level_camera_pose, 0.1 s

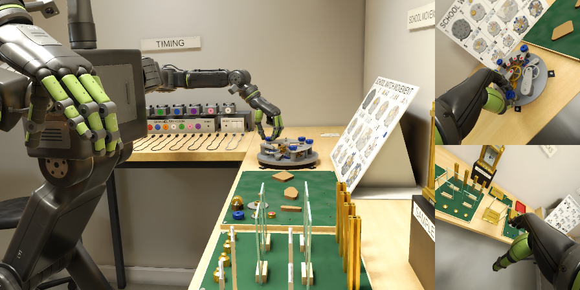R -179 89 472, 0 100 0, 93 0 -36, 96, tips 15 -12 123, 21 106 124, 4 106 125, -13 107 122, -28 104 102. L 160 277 1362, 0 100 0, -90 0 44, 17, tips 15 -31 124, 23 -63 126, 7 -63 125, -10 -41 57, -22 -41 51. Base. Camera 344, -1 21 98, 100 5 0
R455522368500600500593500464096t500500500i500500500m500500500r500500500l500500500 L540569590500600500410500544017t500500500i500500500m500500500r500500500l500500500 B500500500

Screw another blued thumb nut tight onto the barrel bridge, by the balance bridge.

L540569591500600500430500571002t500492498i499505499m500506498r500499499
